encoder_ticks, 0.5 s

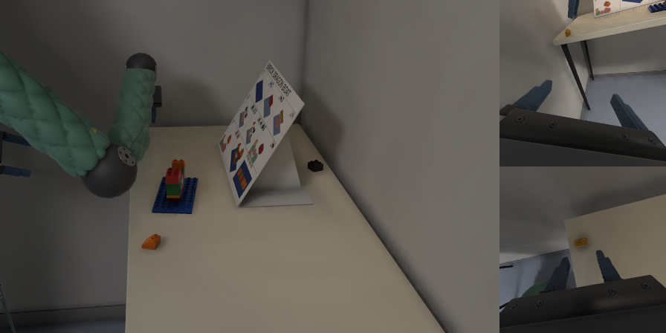R joints 42 12 -65 97 -134 74 -5, 673 229 853, 13 47 -87, 96 -28 -1, 50. L joints -55 0 0 132 1 -9 151, 328 243 771, 93 0 -37, -17 -88 -43, 110. Torso joints 785. Base. Camera 189 -1499 1471, 41 82 -40, 90 -43 3
2522,2180,1311,3153,524,2894,1988,50,1428,2047,2048,3554,2057,1941,3769,110,785,0,0,2048

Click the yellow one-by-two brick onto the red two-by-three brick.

2526,2163,1305,3135,517,2886,1986,50,1428,2047,2048,3554,2056,1941,3769,110,785,0,0,2048
